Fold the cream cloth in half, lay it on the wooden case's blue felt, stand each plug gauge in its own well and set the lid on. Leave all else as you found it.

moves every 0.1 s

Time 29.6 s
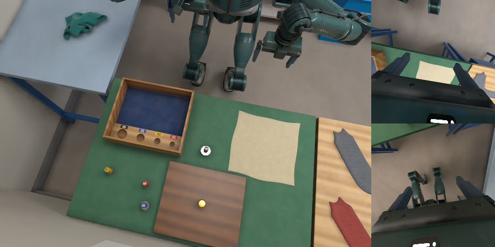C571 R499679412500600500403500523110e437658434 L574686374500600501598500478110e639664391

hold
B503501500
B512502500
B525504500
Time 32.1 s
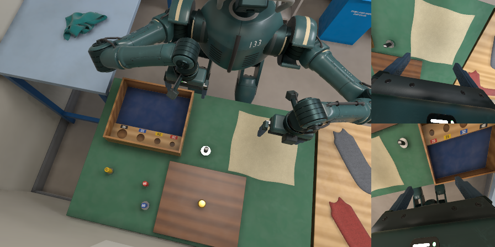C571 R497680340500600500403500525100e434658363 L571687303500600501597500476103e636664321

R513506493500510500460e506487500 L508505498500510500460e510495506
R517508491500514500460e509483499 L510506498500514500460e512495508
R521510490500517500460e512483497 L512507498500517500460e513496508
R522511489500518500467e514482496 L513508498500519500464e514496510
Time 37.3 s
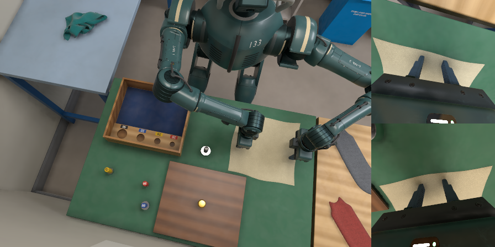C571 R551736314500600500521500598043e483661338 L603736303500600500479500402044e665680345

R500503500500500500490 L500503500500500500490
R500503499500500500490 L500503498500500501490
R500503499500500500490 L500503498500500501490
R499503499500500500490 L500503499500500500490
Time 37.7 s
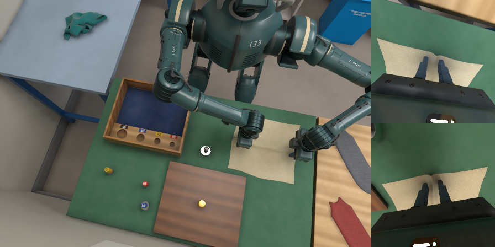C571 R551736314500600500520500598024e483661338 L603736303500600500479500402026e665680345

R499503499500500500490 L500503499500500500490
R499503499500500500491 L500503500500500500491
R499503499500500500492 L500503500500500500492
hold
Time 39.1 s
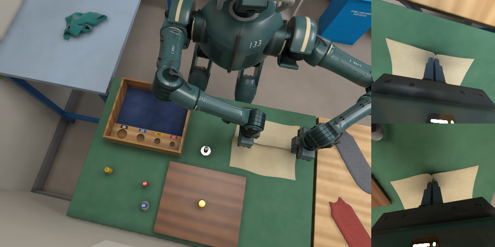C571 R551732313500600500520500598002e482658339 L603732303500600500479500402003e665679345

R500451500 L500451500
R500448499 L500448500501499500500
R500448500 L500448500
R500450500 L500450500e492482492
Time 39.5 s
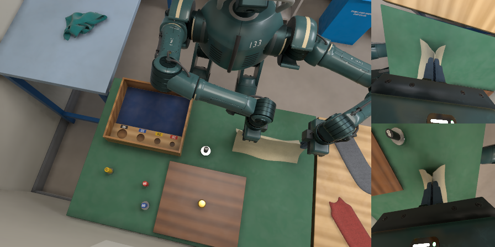C571 R551708313500600500521500598002e482649342 L603708302500600500480500402003e663673342

R500456500 L500456501
R500463500 L500462501
R500470500 L500469500e493485495
R501476500 L500475500e495484498
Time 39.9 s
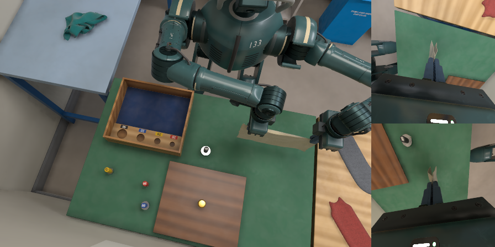C571 R551693313500600500521500598002e484642345 L603693303500600500480500402003e660667340

R501483500 L500483500e496487499
R500488500 L500489500e498492500
R500494500 L500495500
L500498500
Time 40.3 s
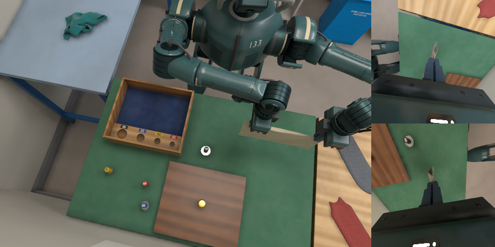C571 R551686314500600500521500598002e485640346 L603686303500600500480500402003e659663340

hold
hold
hold
hold
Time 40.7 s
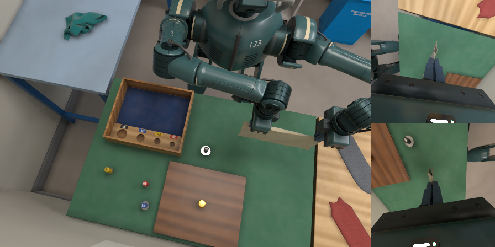C571 R551686314500600500521500598002e485640346 L603686303500600500480500402003e659663340

hold
B500499499
B500495493
B500489485
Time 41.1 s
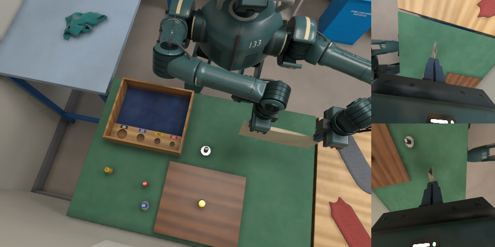C571 R550686314499600500522500598002e484640347 L602686302500600500479500402003e658663339

L499499500500500499500 B501482476
B502475468
B502470461
L499500500 B502467456
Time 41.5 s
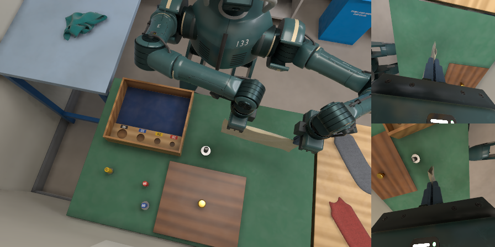C571 R531686315499600500530500595002e469640354 L582686299500600501470501404003e641663331

B502466454
B502465453
B501466454
B501468457
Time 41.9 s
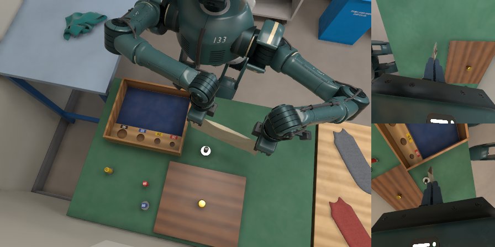C571 R504686321500600500543500590002e447640368 L552686299501600500458501409003e615663322

B501471462
B502476468
B502482476
B501489484
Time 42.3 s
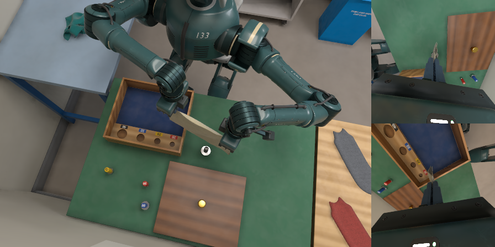C571 R484686328500600500551500586002e433640380 L530686301501600500449501414003e595663318

hold
hold
hold
hold
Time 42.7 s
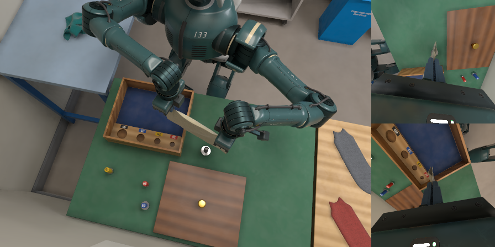C571 R483686329500600500552500585002e431640381 L528686301501600500448501414003e594663317

hold
hold
hold
hold
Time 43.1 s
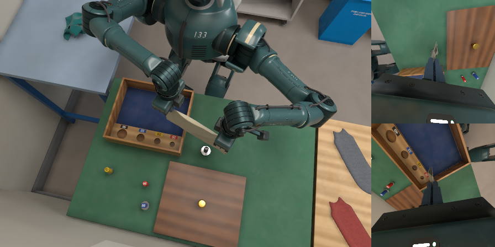C571 R483686329500600500552500585002e431640382 L528686301501600500448501414003e594663317

hold
hold
hold
hold
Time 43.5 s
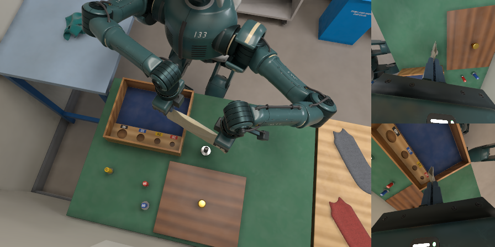C571 R483686329500600500552500585002e431640382 L528686301501600500448501414003e593663317

R492500499500499500500 L493500502500499500500e496495499
R482500498500497500500 L484500505500497500500e491488498
R468499498500494500500 L472499508500494500500e483484495
R458499497500492500500 L464499510500492500500e476481493
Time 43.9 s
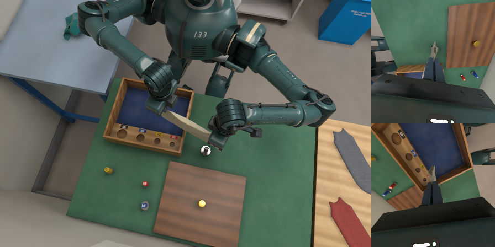C571 R476686328499600500548500588002e427641383 L522686303501600500452501412003e590659316

R451499496500491500500 L457499512500491501500e469481492
R447499495500490500500 L454499513500490501500e464482492
R448499495500490500500 L454499513500490501500
R450499496500490500500 L456499512500491501500
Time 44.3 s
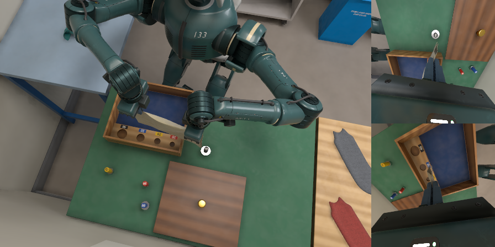C571 R457685327500600500537500593002e415644389 L506686307501600500463501407003e575651313

R456500497501491500500 L461500511500492501500
R462499496500493500500 L467500510500493501500
R469499497500494500500 L474500508500494500500
R475499498500495501500 L478500506500495500500
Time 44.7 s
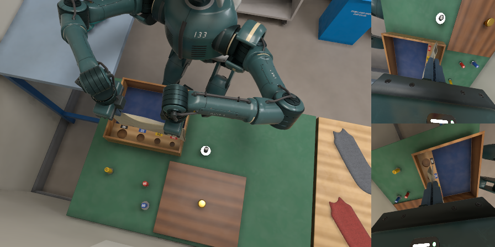C571 R438685325501600500525500597002e409647392 L489686312500600500475501403003e562648312

R482500498500497501500 L484500504
R488500499500498500500 L490500503499498501500
hold
R498499500 L499499500
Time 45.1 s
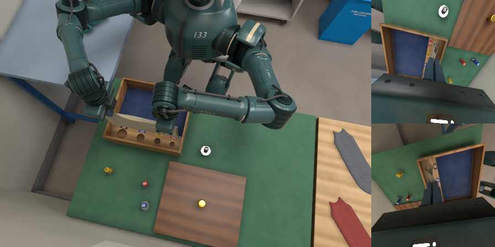C571 R432685325500600500522500598002e407647393 L484686314500600500479500402003e557647312

L500499500e500496502
L500500500
hold
hold
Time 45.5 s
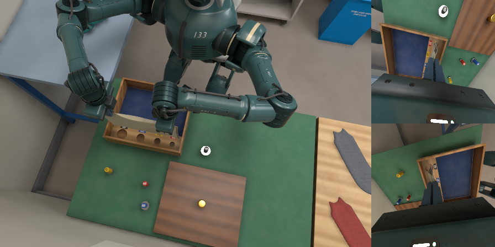C571 R432685325500600500522500598002e408647393 L484685314500600500479500402003e557646312

hold
hold
hold
R500508501 L499508501
R499518502 L498518502
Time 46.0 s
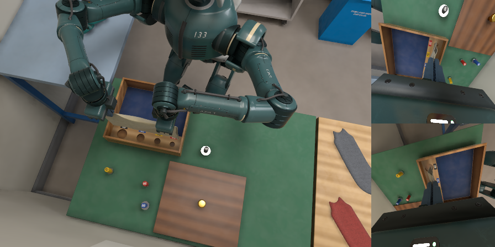C571 R432687325500600500522500598002e407648393 L484688314500600500478500402003e557647312

R497530504 L498529504
R497538506 L498537506
R499539510 L499539509
R500537514e485512511 L500537513e500511496
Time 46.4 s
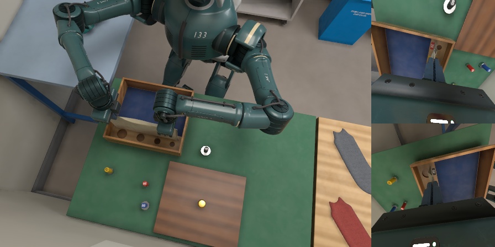C571 R431700328500600500522500598002e402654395 L483701316500600500479500402003e557653309

R502532518 L501532518e500508497
R503527521 L503528520e500506498
R504525523 L505525522e500508498
R505523524 L505523524e498507498
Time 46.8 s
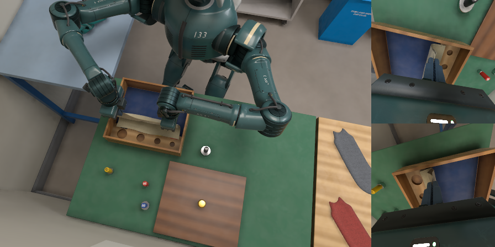C571 R433714337500600500522500598002e396658401 L485715326500600500479500402003e558656308

R505523525 L505523525
R505523525 L505523525
R505522525 L506522525
R506520525 L505520526
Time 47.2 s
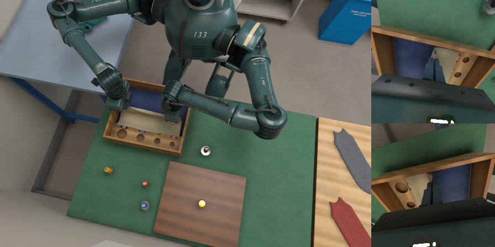C571 R435723348500600500522500598002e391662407 L487724337500600500479500402003e556659307

R505517524 L505517524
R505514523 L505514522
R504511521 L505512521
R504509520 L504510521
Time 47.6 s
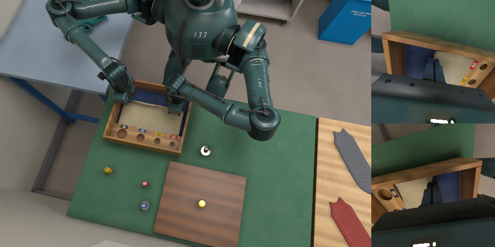C571 R437729357500600500522500598002e388665412 L489730346500600500479500402003e552661307

R504508520 L504508520e491499500
R504507519 L504507519e490498501
R503506516 L503505515
R502504511 L502504510501500500500
